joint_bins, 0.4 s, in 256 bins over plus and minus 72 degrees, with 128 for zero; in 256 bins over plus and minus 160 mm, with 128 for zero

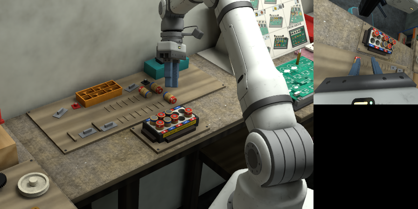R joints 41 51 76 8 86 132, 481 -329 71, -31 45 -84, 2 88 47, 32. Torso joints 463. Camera -92 792 848, 40 -72 -56, -86 -51 5

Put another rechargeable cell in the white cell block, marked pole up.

120 127 128 110 114 176 75 128
